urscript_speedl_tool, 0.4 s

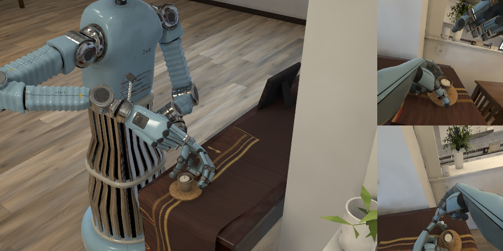R -30 680 1037, 58 64 50, 65 0 -76, 13, tips 17 63 127, 16 116 128, 7 69 82, -9 63 72, -20 61 62. L -24 841 1047, -39 63 -67, -84 6 55, 85, tips 17 -39 127, 26 -141 128, 7 -140 128, -9 -65 63, -21 -61 56. Camera 875, -1 53 85, 100 2 0

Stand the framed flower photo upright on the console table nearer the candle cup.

speedl(in_tool([0.000, 0.000, 0.000, 0.00, 0.00, 0.00]), a=5) # right
rq_move(222) # right
set_thumb([0.000, 0.000, 0.000]) # right
set_index([0.000, 0.000, 0.000]) # right
set_middle([0.000, 0.000, 0.000]) # right
set_ring([0.000, 0.000, 0.000]) # right
set_little([0.000, 0.000, 0.000]) # right
speedl(in_tool([-0.059, -0.003, -0.145, -0.02, -0.01, 0.00]), a=5) # left
rq_move(41) # left
set_thumb([0.000, 0.000, 0.000]) # left
set_index([0.000, 0.003, 0.000]) # left
set_middle([0.000, 0.003, 0.000]) # left
set_ring([-0.001, -0.001, 0.013]) # left
set_little([0.001, 0.000, 0.006]) # left
